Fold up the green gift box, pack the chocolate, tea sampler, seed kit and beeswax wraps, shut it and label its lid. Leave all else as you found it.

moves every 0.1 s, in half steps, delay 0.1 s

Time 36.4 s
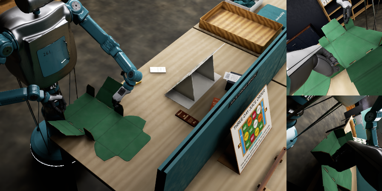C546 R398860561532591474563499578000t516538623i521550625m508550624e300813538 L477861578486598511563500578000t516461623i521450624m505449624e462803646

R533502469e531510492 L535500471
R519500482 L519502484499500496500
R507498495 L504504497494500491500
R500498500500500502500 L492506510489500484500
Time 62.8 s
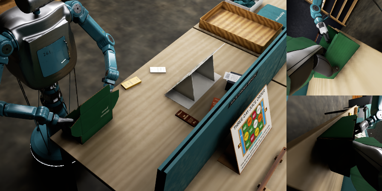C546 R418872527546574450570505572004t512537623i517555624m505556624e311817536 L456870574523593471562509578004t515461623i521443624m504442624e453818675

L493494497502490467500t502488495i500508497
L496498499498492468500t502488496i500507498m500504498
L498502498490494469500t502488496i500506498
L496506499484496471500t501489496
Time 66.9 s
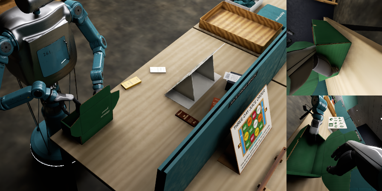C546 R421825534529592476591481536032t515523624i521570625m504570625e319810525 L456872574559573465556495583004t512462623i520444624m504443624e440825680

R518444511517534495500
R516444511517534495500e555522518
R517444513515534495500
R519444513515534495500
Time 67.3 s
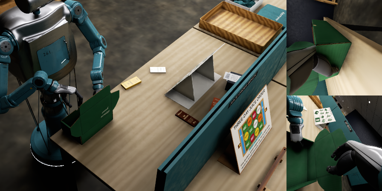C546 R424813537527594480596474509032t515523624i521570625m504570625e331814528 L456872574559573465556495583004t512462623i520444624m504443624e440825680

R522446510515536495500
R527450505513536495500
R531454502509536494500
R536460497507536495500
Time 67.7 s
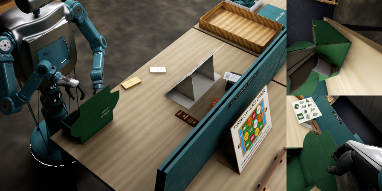C546 R430802538526595482593471480032t515523624i521570625m504570625e348814531 L456872574559573465556495583004t512462623i520444624m504443624e440825680

R541466492503538495500
R549474488501538496500
R552480486499538494500
R552480486497538495500e562466502
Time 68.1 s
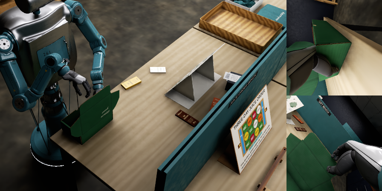C546 R440796536524594477583468454032t515523624i521570625m504570625e364811535 L456872574559573465556495583004t512462623i520444624m504443624e440825680

R548482486497536496500e554458495
R531488490498522498500
Lt505472487i500517492
hold
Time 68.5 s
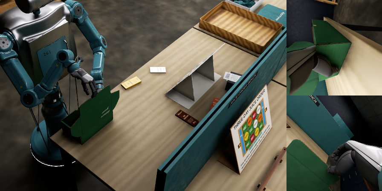C546 R447793533520594472573466441032t515523624i521570625m504570625e372805534 L456872574559573465556495583004t512462623i519444624m504443624e440825680

hold
hold
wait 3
R498502500
hold
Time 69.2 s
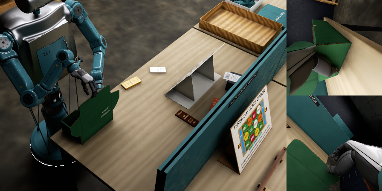C546 R446793533521594472573466441032t515523624i521570625m504570625e371805534 L456872574558573465556495583004t512462623i518444624m504443624e440825680

hold
hold
R500522498505500505500t501505500i500496500m500495500e494498491
R497542496511502512500e487498486
R497552495513502514500m500495500e486504493
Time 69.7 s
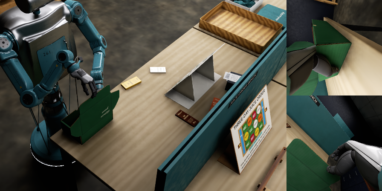C546 R446797533518595474574469440028t515525624i521568625m504568625e370805533 L456872574558573465556495583004t511462623i518444624m504443624e440825680

R497548496511500512500t500504500i500496500m500495500
R498530500508500509500i500496500m500495500
R500510500t500503500i500496500m500495500
Rt500503500i500496500m500495500
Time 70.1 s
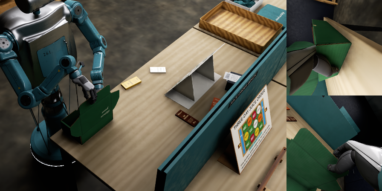C546 R445805533510598480576479438018t515530624i521563625m504561625e368806533 L456872574558573465556495583004t511462623i518444624m504443624e440825680

R498500500498500498500t500503500i500496500m500495500
R495500503489500488500t500504500i500496500m500495500e483518505
R491502508481500477500t500504500i500496500m500495500 Lt505473488i502518492
R488504511478500474500t500504500i500496500m500494500
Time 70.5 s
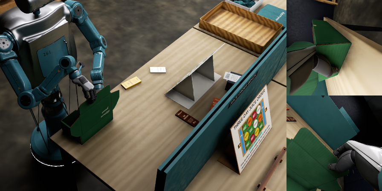C546 R445805533516596476574472439009t515533624i521559625m504556626e365810534 L456872574558573465556495583004t511462623i518444624m504443624e440825680

R486504511476500472500t500504500i500496500
R486506511476500472500t500504500i500495500m500499499 Li496513494m500508496
R484508511478500472500t500499500i500495500
R484510511478500472500t500504499i500498499m501496498
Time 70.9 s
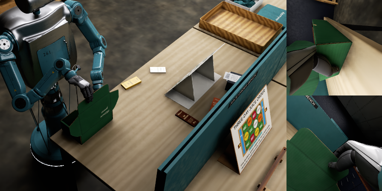C546 R443805535535584460565447446003t515537625i521554626m504553626e354815534 L456872574559573465556495583004t513463623i524445624m504443624e440825680

R486514511476500472500t501514495i499492496m501492497 Li497515493
R486518511476500474500t502524490i498486493m501490496
R486520511478500474500t503526489i498485493m501490495
R485522509476500472500t503524490m501489495e456510505
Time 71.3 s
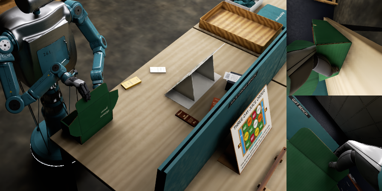C546 R440806538551568447552427457000t515538624i520553624m504552626e344819536 L456872574558574465556495583004t513462623i522444624m504443624e440825680

R487526509476502472500e460508504
R487530507476502472500m499489494e467510507
R489536506476500472500
R491542504478500472500
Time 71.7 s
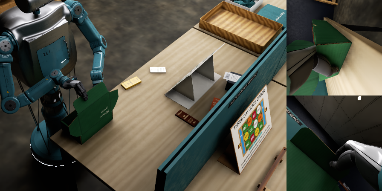C546 R437809540563545437535411471000t514541623i518553624m504553626e337821537 L456872574558573465556495583004t513462623i521444624m504443624e440825680

R492548502478500474500t505520491i502484493m502487493
R496558499478502474500
R497562496479502476500
R502544498487500486500
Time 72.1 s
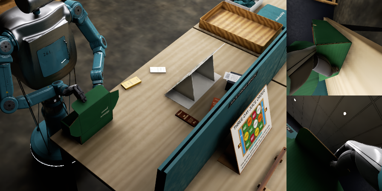C546 R435817541570519431515402488000t515540623i519552624m505553626e336823541 L456872574558574465556495583004t513462623i521444624m504443624e440825680

hold
Rt503522490i501487494
hold
R503506495505500503500t502517493i500490496m500491496 Lt503479492i499512495m501506497
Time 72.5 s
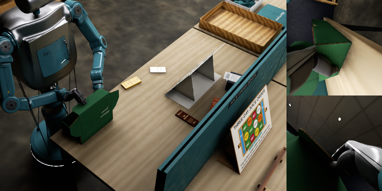C546 R435819541571512430510401492000t516539624i520552624m505553626e336824541 L456872574558573465556495583004t513462623i521444624m504443624e440825680

R503494495510494508500t500506498i499497499m500497499 L500500500t501493498i500504498m500502499
R503480493515488513500t500499500i499501500m500501500 Lt500501500i500499500m500499500
R500472492517484515500t500499500i499501500m500502500 L498498500t500501500i500499500
R502470491517482513500t500499500i499502500m500502500 Lt500501500i500498500m500498500
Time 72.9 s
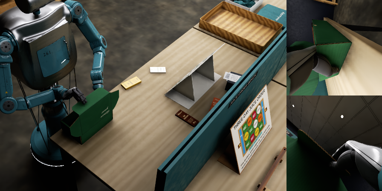C546 R436816541575523438518403485002t515538624i519554625m505554626e332821537 L456872574558573465556495583008t513465624i522443624m504442624e440825680

R504472489514482511500t500498500i499502500m500502500 L498498500t500502500i500498500m500498500
R504474491514482509500t500494500i500506500m500507500e484470462 L500494500500500502500t500507499i500494500m500494500
R490476500511482504500t500488500i501514500m500516499 L502480500502508508500t501513500i500487501m500489501
R475478509508482498500t500484500i502519500m500516499 L502462500503514516500t502512500i499489501m500491501
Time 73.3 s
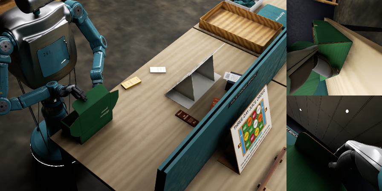C546 R435810541581534452527406478014t515532624i519561625m505562626e328815529 L456870574556575464558496582020t513471623i522436625m504435624e443824680

R470480512505484497500t500485501i502516501m500515500 L497446507504512518500t502506501i499494501
R468480513503484495500 L491434514505508515500
R468480514503484495500t500495500 L487428519506504511500
R470480514503486495500 L485430519506502509500
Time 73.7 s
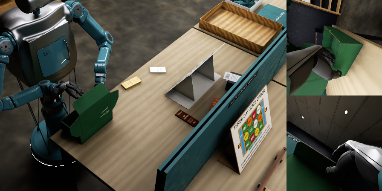C546 R429806544587533463527406478044t515518625i521576625m505576626e320810525 L454856576545582463563500578032t515477624i521430625m504430625e452818682

R483486507504492497500 L490456512
R494496501
R500500500m499500500 L502498500
hold
